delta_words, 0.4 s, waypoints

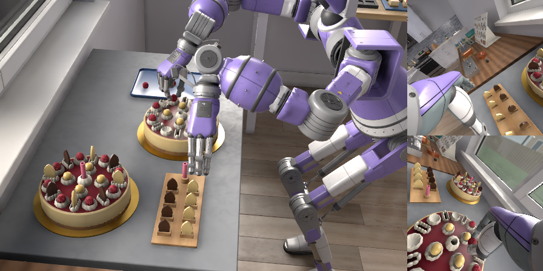R -58 832 1333, 1 100 0, -81 1 -59, 8, tips 15 28 125, 16 59 126, 6 44 70, -10 41 62. L 15 773 979, 1 100 0, 8 0 100, 96, tips 15 12 123, 21 -106 124, 4 -106 125, -13 -107 122. Base. Camera 1756, 2 59 81, 100 -4 0

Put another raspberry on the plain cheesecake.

R left 12 down 9 near 87 tipaway 0 close 8t500504499i500496499m500500500r500500500 L right 0 tipaway 0
